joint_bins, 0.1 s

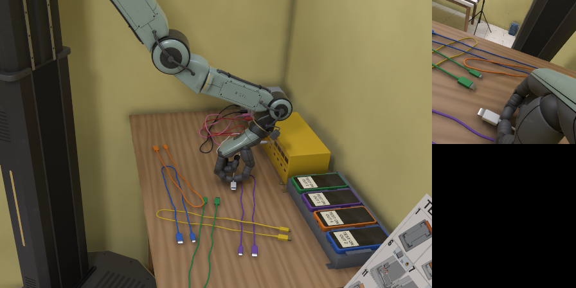R joints -25 27 43 -5 -105 -167, 469 127 9, 11 -18 -98, -95 -29 -6, 0, tips 23 48 128, 25 66 130, 8 53 83, -13 49 75. Torso joints 820. Base. Camera 820 -1055 830, -29 82 -49, 93 36 5

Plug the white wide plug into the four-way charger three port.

128 125 138 128 121 127 0 128 129 127 128 127 127 128 128 127 128 128 127 128 128 128 128
